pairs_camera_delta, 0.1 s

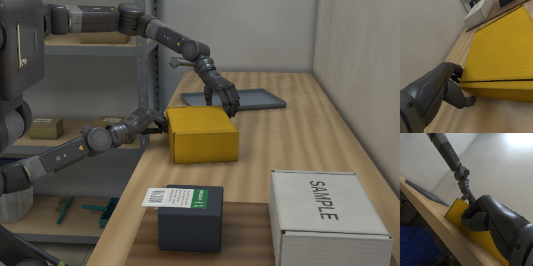R -117 -12 1428, 63 32 70, 39 -92 7, 0, tips 15 43 124, 21 55 126, 4 53 125, -12 48 120, -26 52 108. L 59 -56 1504, 10 98 17, -61 -7 79, 55, tips 15 -13 124, 21 -86 125, 5 -80 125, -12 -81 122, -28 -82 109. Base. Camera 1302, 1 -95 -32

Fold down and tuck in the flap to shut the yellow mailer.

R: position x=-19 y=+4 z=-31 rotation rx=+0.1 ry=-0.7 rz=+0.4 grip=+19 thumb thumb_x=+0 thumb_y=-16 thumb_z=+0 index index_x=+0 index_y=+9 index_z=-1 middle middle_x=+0 middle_y=+12 middle_z=+0 ring ring_x=-2 ring_y=+15 ring_z=+3 little little_x=-2 little_y=+13 little_z=+1 | L: position x=+15 y=-10 z=+0 rotation rx=+0.9 ry=-0.9 rz=-0.6 grip=-15 thumb thumb_x=+0 thumb_y=-11 thumb_z=+0 index index_x=+0 index_y=+0 index_z=+0 middle middle_x=-1 middle_y=+12 middle_z=+0 ring ring_x=+0 ring_y=+12 ring_z=+0 little little_x=+0 little_y=+11 little_z=+0 | base forward=+0 left=+0 turn_left=+0.0
